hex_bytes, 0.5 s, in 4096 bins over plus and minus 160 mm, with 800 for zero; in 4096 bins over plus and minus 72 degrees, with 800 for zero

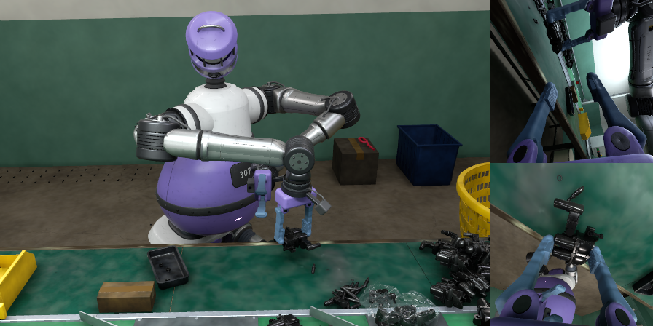R 104 589 948, -4 100 7, -91 0 -42, 58. L 33 580 1091, -8 -1 -100, 0 -100 1, 52. Camera 1405, -1 39 92, 100 2 0

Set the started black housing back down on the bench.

92D4F37F57C58004D58CE8018008008008008007C1
